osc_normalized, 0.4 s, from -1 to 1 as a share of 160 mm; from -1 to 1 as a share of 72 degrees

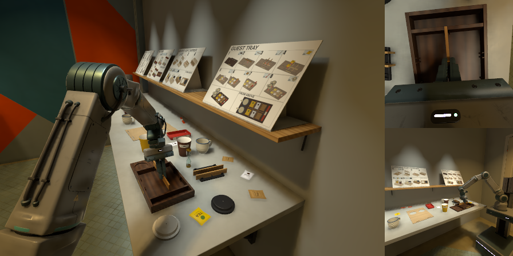R 413 -325 806, -38 -1 -93, -6 100 1, 4. Base. Camera -189 -152 1264, 83 -42 -37, -45 -90 2

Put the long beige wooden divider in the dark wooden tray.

[-0.016, 0.002, -0.035, 0.002, 0.007, 0.000, 1.00, 0.000, 0.000, 0.000]
